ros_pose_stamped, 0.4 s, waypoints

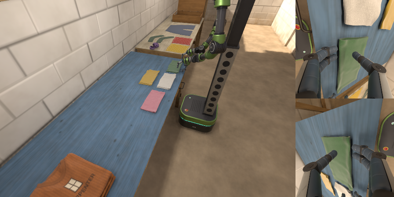R 319 -101 854, 53 0 -85, -85 0 -53, 36, tips 0 -27 145, 12 26 146, -12 26 146. L 318 119 853, 53 1 -85, 85 0 53, 36, tips 0 28 146, 12 -26 147, -12 -26 146. Base. Camera 77 1613 1725, 29 -69 -67, -93 -38 -2
right_pose: {position: {x: 0.3191, y: -0.1007, z: 0.8537}, orientation: {x: -0.679, y: 0.681, z: -0.194, w: 0.196}}
right_gripper: {position: 0.0363}
right_thumb: {thumb_x: 0.0000, thumb_y: -0.0274, thumb_z: 0.1452}
right_index: {index_x: 0.0115, index_y: 0.0257, index_z: 0.1464}
right_middle: {middle_x: -0.0115, middle_y: 0.0262, middle_z: 0.1464}
left_pose: {position: {x: 0.3184, y: 0.1192, z: 0.8534}, orientation: {x: 0.678, y: 0.682, z: 0.196, w: 0.193}}
left_gripper: {position: 0.0365}
left_thumb: {thumb_x: 0.0000, thumb_y: 0.0276, thumb_z: 0.1457}
left_index: {index_x: 0.0115, index_y: -0.0260, index_z: 0.1466}
left_middle: {middle_x: -0.0115, middle_y: -0.0261, middle_z: 0.1464}
base: {forward: 0.0000, left: 0.0000, turn_left: 0.000}

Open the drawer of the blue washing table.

right_pose: {position: {x: 0.3110, y: -0.1019, z: 0.8717}, orientation: {x: -0.682, y: 0.684, z: -0.183, w: 0.185}}
right_gripper: {position: 0.0365}
right_thumb: {thumb_x: 0.0000, thumb_y: -0.0283, thumb_z: 0.1451}
right_index: {index_x: 0.0115, index_y: 0.0258, index_z: 0.1460}
right_middle: {middle_x: -0.0115, middle_y: 0.0270, middle_z: 0.1462}
left_pose: {position: {x: 0.3121, y: 0.1188, z: 0.8714}, orientation: {x: 0.681, y: 0.685, z: 0.185, w: 0.182}}
left_gripper: {position: 0.0369}
left_thumb: {thumb_x: 0.0000, thumb_y: 0.0275, thumb_z: 0.1457}
left_index: {index_x: 0.0115, index_y: -0.0268, index_z: 0.1464}
left_middle: {middle_x: -0.0115, middle_y: -0.0258, middle_z: 0.1464}
